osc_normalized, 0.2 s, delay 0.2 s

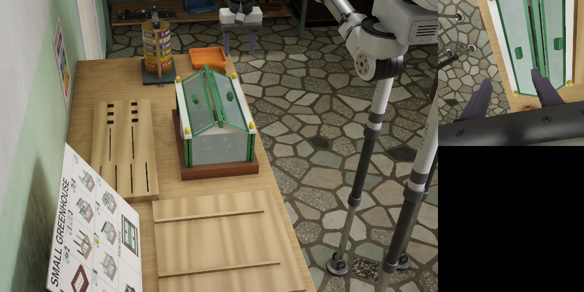R 617 -101 326, 0 0 -100, 100 -1 0, 60. Base. Camera 906 1211 1013, -14 -78 -61, -99 17 1

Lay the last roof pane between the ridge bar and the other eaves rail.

done
